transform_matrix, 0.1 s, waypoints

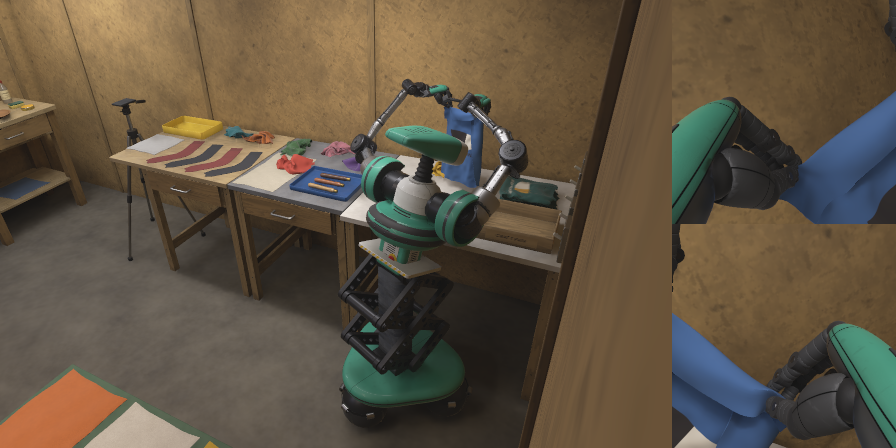R 596 170 402, 48 22 -85, 82 24 52, 0, tips 16 38 124, 22 53 127, 5 52 126, -13 47 122, -28 49 109. L 593 332 402, 49 -19 -85, -83 20 -53, 0, tips 16 -44 123, 23 -54 127, 4 -51 126, -12 -47 122, -28 -49 110. Base. Camera -1108 -1144 1164, 49 70 -53, 80 -60 -5
right matrix: -0.322 0.819 0.475 0.596 0.944 0.242 0.224 0.170 0.068 0.521 -0.851 0.402; gripper: 0.000; thumb: 0.016 0.038 0.124; index: 0.022 0.053 0.127; middle: 0.005 0.052 0.126; ring: -0.013 0.047 0.122; little: -0.028 0.049 0.109
left matrix: -0.267 -0.827 0.495 0.593 -0.962 0.199 -0.187 0.332 0.056 -0.526 -0.849 0.402; gripper: 0.000; thumb: 0.016 -0.044 0.123; index: 0.023 -0.054 0.127; middle: 0.004 -0.051 0.126; ring: -0.012 -0.047 0.122; little: -0.028 -0.049 0.110
base: 0.000 0.000 0.000

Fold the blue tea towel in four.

right matrix: -0.320 0.820 0.475 0.597 0.945 0.242 0.220 0.168 0.066 0.520 -0.852 0.402; thumb: 0.019 0.068 0.110; index: 0.019 0.032 0.117; middle: 0.005 0.042 0.120
left matrix: -0.272 -0.831 0.485 0.594 -0.960 0.202 -0.193 0.333 0.062 -0.519 -0.853 0.401; thumb: 0.019 -0.070 0.109; index: 0.018 -0.031 0.116; middle: 0.004 -0.042 0.121; little: -0.028 -0.049 0.109
